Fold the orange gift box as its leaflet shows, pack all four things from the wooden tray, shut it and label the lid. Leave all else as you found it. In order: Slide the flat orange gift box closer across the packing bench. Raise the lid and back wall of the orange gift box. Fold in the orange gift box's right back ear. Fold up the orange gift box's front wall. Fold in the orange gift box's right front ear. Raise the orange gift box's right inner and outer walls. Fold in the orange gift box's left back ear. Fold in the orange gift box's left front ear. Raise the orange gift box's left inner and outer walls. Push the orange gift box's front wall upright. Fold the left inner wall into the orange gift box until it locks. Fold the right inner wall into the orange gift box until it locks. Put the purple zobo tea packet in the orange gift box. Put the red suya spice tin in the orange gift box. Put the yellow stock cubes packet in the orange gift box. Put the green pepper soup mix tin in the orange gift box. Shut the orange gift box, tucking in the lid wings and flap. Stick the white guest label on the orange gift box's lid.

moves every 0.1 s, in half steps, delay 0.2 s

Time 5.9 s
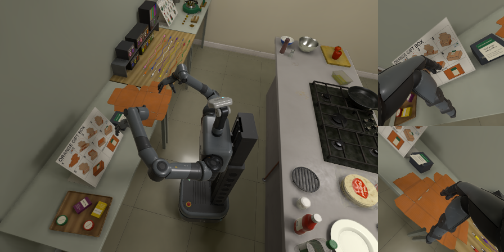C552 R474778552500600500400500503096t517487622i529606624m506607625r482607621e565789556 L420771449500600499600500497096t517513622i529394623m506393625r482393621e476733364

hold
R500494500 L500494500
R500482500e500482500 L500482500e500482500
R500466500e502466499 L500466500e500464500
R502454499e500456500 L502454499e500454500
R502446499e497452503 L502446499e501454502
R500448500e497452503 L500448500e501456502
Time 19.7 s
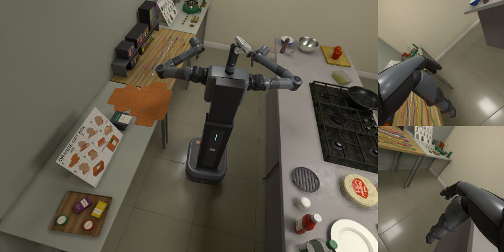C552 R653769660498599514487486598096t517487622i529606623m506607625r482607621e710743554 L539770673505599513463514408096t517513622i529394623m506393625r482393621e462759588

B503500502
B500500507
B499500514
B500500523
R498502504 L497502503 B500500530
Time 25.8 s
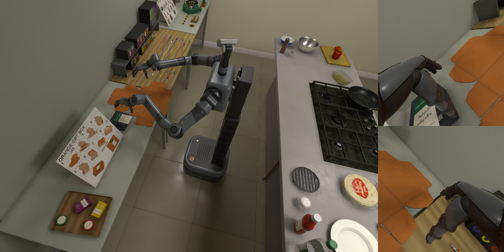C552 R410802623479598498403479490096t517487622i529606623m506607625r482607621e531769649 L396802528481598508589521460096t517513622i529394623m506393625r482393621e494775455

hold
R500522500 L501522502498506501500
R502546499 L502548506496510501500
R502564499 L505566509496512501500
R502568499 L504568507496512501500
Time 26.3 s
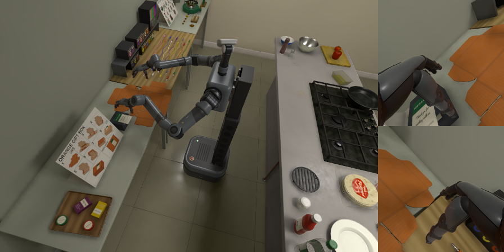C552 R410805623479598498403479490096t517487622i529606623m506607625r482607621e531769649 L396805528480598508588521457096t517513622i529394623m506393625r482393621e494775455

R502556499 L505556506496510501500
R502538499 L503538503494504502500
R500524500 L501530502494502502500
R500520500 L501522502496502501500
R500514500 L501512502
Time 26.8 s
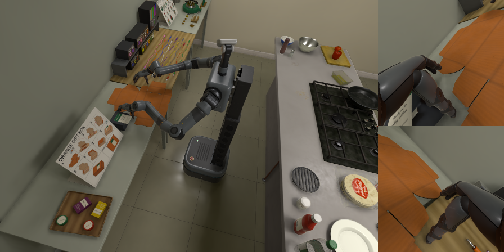C552 R410820623479598498403479490096t517487622i529606623m506607625r482607621e532775646 L397820529480598504584520450096t517513622i529394623m506393625r482393621e496779457

R503514500499500498500
R501514502
hold
R503512500t502500500 L500506500500498500500
R508510491 L508504501507490499500t501501500
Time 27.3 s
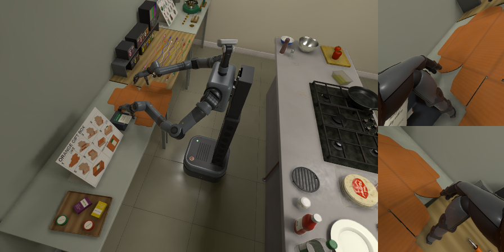C552 R410820623480598498403480490096t516487622i529606623m506607625r482607621e531775645 L397821530480598503584519449096t516513622i529394623m506393625r482393621e496780458

R514506483e515506508 L519500504513482497500
R526504481 L534500506513486497500
R535502486500502503500t503499500 L544500505t503501500
R552502493500506503500t503499500 L552500506503502500500
R567504498498506501500 L558502506502506499500e528502471
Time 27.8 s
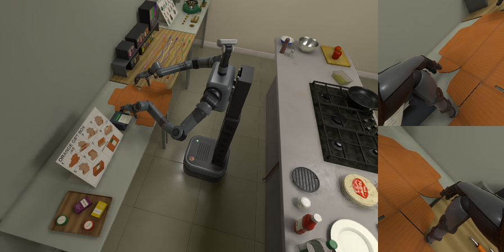C552 R414820620480598498403480490096t516488622i529606623m506607625r482607621e533776647 L402821531481598508588521458096t516512622i529394623m506393625r482393621e499783457

R575504502500506500500 L555502506502506499500e526500472
R574504500500506500500 L546502505500504500500e523500478
R562504500500506500500t501498499 L527500501500504500500e516500484
R548502501500506500500 L510498497e506498492
R525498505t501497499 L499488496e498492494
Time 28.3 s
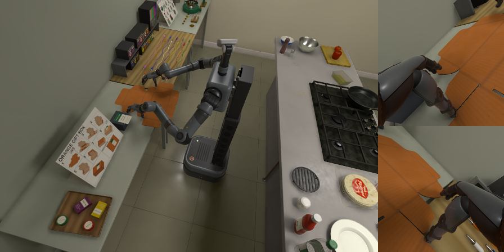C552 R431820619479598499402479495096t518488622i529606623m506607625r482607621e548780653 L415821532481598510586521454096t517513622i529394623m506393625r482393621e506784450

R505490512 L493474495t501502499
R495466512t499499500 L492454496t499500500
R493442511 L490442495
R495432510t499501501 L492440494
R496438508 L493450495
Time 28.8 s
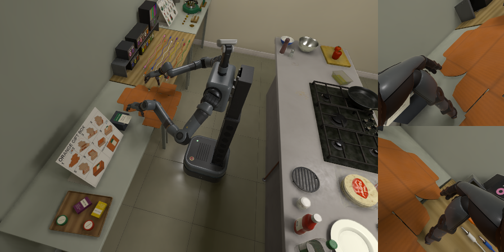C552 R435815621479598500402479497096t518486621i529606623m506607625r482607621e553779656 L414814531482598510586521454096t518514622i529394623m506393625r482393621e506781448

R497460505t499501500 L496472498
hold
L500500500
hold
hold
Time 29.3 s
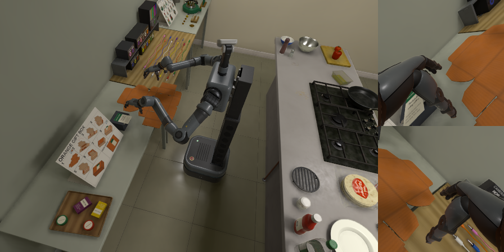C552 R434804623479598500402479497096t517487622i529606623m506607625r482607621e551774659 L413805530482598510586521453096t517513622i529394623m506393625r482393621e503777447

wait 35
R501500502 L501500502
R504500505 L501500504 B501500503
R509498508500502500500 L505500509500502500500 B502500508
R512498508 L506500510 B504500513
R516500507500502500500 L508500509500502500500 B505500516
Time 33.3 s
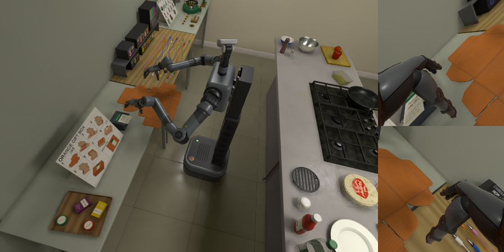C552 R434805623479598500402479497096t517487622i529606623m506607625r482607621e551774659 L413805530482598510586521454096t517513622i529394623m506393625r482393621e503777447

R515502508500502500500 L508500509500502500500 B505500515
R513502512500504500500 L506502513500504500500 B504500512
R514498517 L503500519
R515500521500504500500 L498498523500504500500
R512500521500504500500 L499498524500504500500
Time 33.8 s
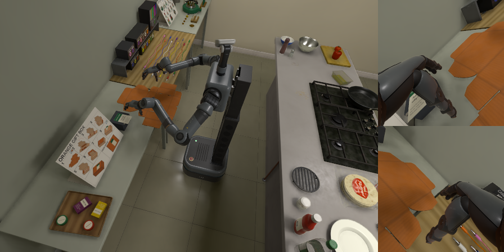C552 R431805619479598499402479495096t517487622i529606623m506607625r482607621e547774660 L414806525482598509587521456096t517513622i529394623m506393625r482393621e505778445

R509500516 L500498518
hold
hold
hold
hold
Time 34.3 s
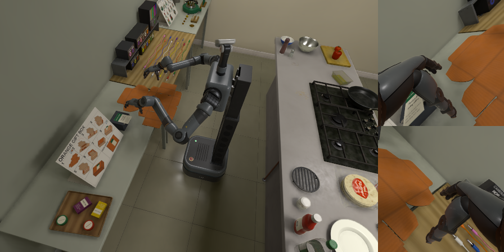C552 R434805623479598500402479497096t517487622i529606623m506607625r482607621e550773661 L413805530482598510586521454096t517513622i529394623m506393625r482393621e503779447

hold
hold
hold
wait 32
R500500500497500500500t500502501 L504500502
R498500504487498500500t500512502i500496501m500495500r500495500 L524500516500498503500
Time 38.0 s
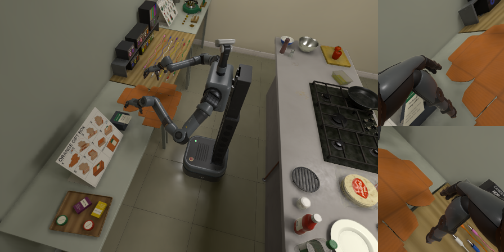C552 R434804623479598500402479497096t517487622i529606623m506607625r482607621e550773661 L413805530482598510586521454096t517513622i529394623m506393625r482393621e503779447

R494498508476498499500t500511502 L547502534501498504500
R493498511469496500500i500495501m500495500r500495500 L572504551501496507500
R492498512464496501500t500504500i499494500m500495500r500495500 L587504563501494510500
R492498512462496501500t500504500m500495500r500495500 L595504569502494512500
R491498511460496500500i500496500m500495500r500495500 L599506571503496510500
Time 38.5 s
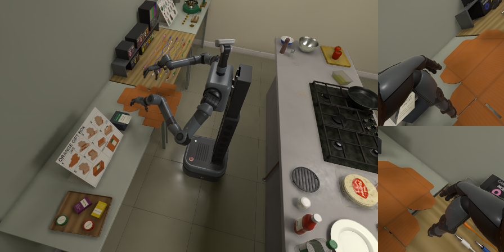C552 R432804624479595477402479499084t517499624i528599625m506600625r483600621e552773662 L427806540476597510586526457096t517513622i529394623m506393625r482393621e508786450

R491498511460496500500t500504500i500495500m500495500r500495500 L599506571502496509500
R489500509462496501500t500504500i499495500m500495500r500495500 L596504570501494510500e517542545
R489500509462496501500t500504500i500495500m500495500r500495500 L596504570502494512500e516538550
R492502509462496501500t500504500i500495500m500495500r500495500 L598504569502494512500e518538555
R492502509460496500500i500495500m500495500r500495500 L592504566501494510500e516536560
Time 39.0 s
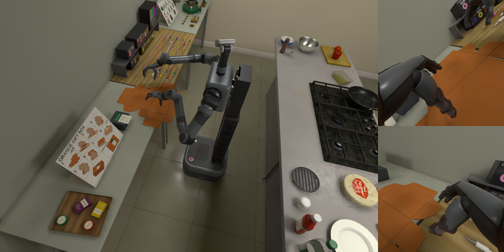C552 R430804625481582447402479502072t517505624i528592625m506593625r483593621e552772663 L451806557466594511586535462096t517513622i529394623m506393625r482393621e513796458

R491502508462496498500t500503500i500495500m500495500r500495500 L583504561502496509500e515530558
R490502506462496498500t500503500i500495500m500495500r500495500 L567508548501498507500e513522547
R490502506462496501500t500503500i500495500m500495500r500495500 L548514535501498504500e512516532
R490504506462496501500t500503500i500495500m500495500r500495500 L528530521e512508514
R490504506463496500500t499503500i500495500m500495500r500495500 L515544508500500500500e512504498
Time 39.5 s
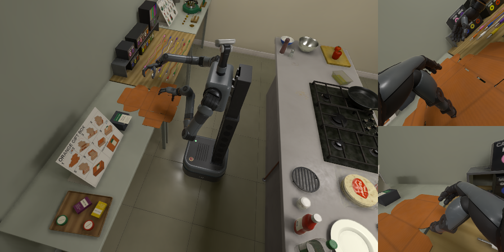C552 R427803627484558420402480506059t517509624i527584625m506585625r484585621e549778658 L474807573458590511584543466096t517513622i529394623m506393625r482393621e518805473

R488506505466496500500t499503500i500495500m500495500r500495500 L507548502
R487510503470496499500t500504500i500495500m500495500r500495500 L500544500
R484514500476496499500t500504500i500495500m500495500r500495500 L499532498
R483518499483498499500t500504500i500495500m500495500r500495500 L499524498
R478526495489500499500t500504500i500495500m500495500r500495500 L500520500t499500500
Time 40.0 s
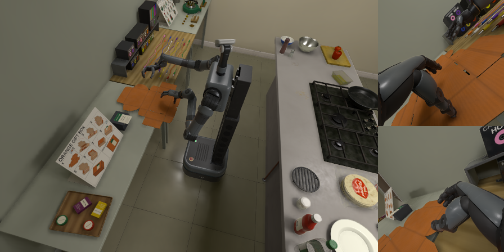C552 R424804628487529405402482508046t517514624i526576625m506577625r485577621e540784649 L476818575457590511584544467096t517513622i529394623m506393625r482393621e521806473

R475530495t500505500i500495500m500495500r500495500 L500520500
R475530492503500497500t500505500i500495500m500495500r500495500 L500520500
R479526491507500496500t500505500i500495500m500495500r500495500 L499520498
R488516495t500505500i500495500m500495500r500495500
R497506500502500499500t500505500i500495500m500495500r500495500 L500502500
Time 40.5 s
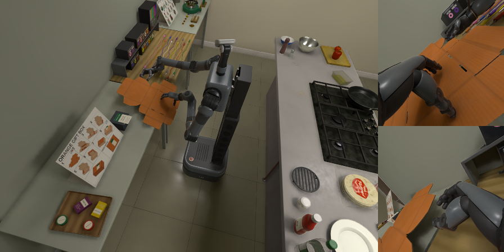C552 R418811626488524404402484508032t517521624i525568625m506569625r485569621e529782642 L476824575457590511584544467096t517513622i529394623m506393625r482393621e522807472

Rt500506500i500495500m500495500r500495500
Rt500506500i500495500m500495500r500495500 L500500500
Rt500506500i500495500m500495500r500495500 Lt500499500
Rt500506500i499495500m500495500r500495500
Rt500506500i499494500m500495500r500495500 Lt501499500
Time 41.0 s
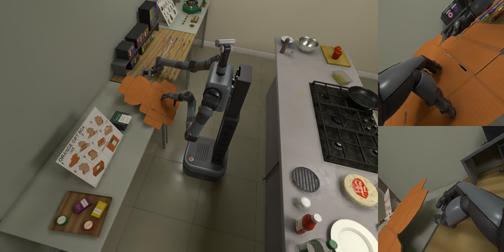C552 R417812626488526404402484508015t517529624i525560625m506561625r486561621e526781641 L476824575457590511584544467096t516513622i529394623m506393625r482393621e523807472

Rt500506500i499494500m500495500r500495500
Rt500506500i500495500m500495500r500495500
Rt500506500m500495500r500496500
Rt500503499i500497499m500499499
Rt501512496i499493497m500496498
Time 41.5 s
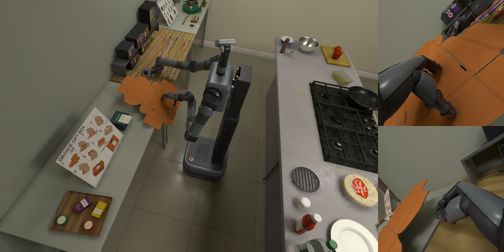C552 R417812626488526404402484508000t517538624i524552625m506553625r487553621e526781641 L476824575457590511584544467096t517513621i529394623m506393625r482393621e523807472

Rt502521492i499488495m500494497 Lt500498501
Rt503521492
Rt502511496i499493497m500497499 Lt500498500
Rt501501499i500498499m500500501
R494500487t501500499 Lt500498500
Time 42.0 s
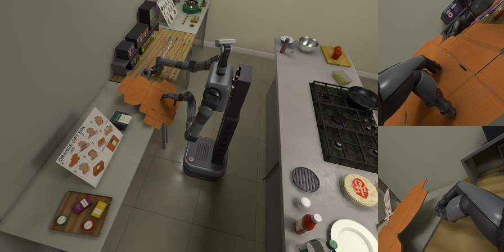C552 R417812626488526404402484508000t516543623i524552625m506551624r487552621e526781641 L476824575457590511584544467096t517513622i529394623m506393625r482393621e523807472

R489500465502500499500i500498499 Lt500497501
R485500448m500500499 Lt501496501
R482502442502500499500m500500499 Lt501495501
R481502440 Lt501495501
R482500445502500499500
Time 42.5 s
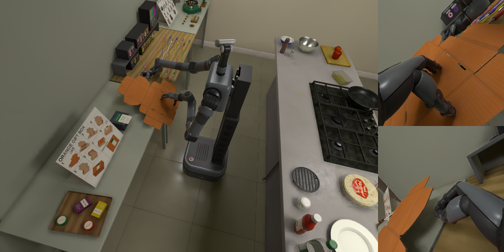C552 R415812618488526404401485508000t516541623i524552625m506551624r487552621e527783639 L476824575457590511584544467096t517511622i529394623m506393625r482393621e523807472

R488502458 L500502500498500494500
R494500481 L502504499494500481500e495500510
R499500496 L502504499492500472500t499499500
L499502498491498471500
L496502501493498470500m500503501
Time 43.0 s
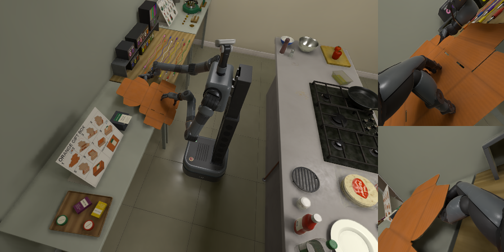C552 R411812608489527405401485508000t516541623i524552625m506551624r487552621e526785636 L477824574465593508587535466096t518507623i529394623m506391624r482393621e522807473

Rt501507498i500496499m500498500 L494504502493500470500m500505501
Rt502514495i499491497m500496499 L494506500493500470500
Rt502515495 L494508500491500468500m500506502
R496496498t503517494i499489496m500496498 L496510501491500468500t500503500
R494488492498496501500t504520492i499488494m500495497 L496512501491500471500t500505500m500507503
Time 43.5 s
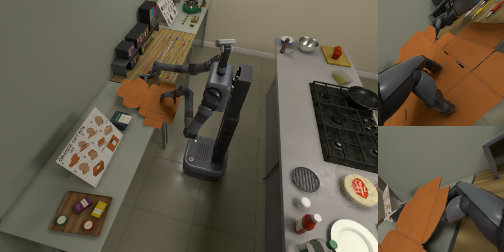C552 R412812608488527404401485508000t516542622i524551625m506550624r487552621e526785636 L476823574489599503593511465096t517507622i529394623m506389623r482393621e521808480

R497474490500492500500t505522490i499486493m500494496e495486510 L497516500493502477500m500509503
R505456493506492498500t505525488i499485492m500493496 L502518499t500503500
R509456498507494496500t506527487i499483492m500492496 L504520499m500512504
R506476498505496496500 Lm500513504
Lm500514504
